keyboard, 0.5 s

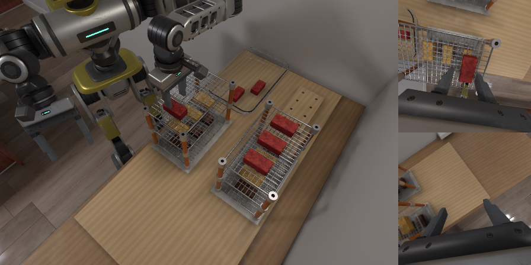R -325 525 287, 25 86 -44, -87 -1 -50, 80. L -75 532 449, 0 100 0, -65 0 -76, 48. Base. Camera 828, -1 85 53, 100 1 0

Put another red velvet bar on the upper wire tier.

L> d64 r5 w80 e17 x3
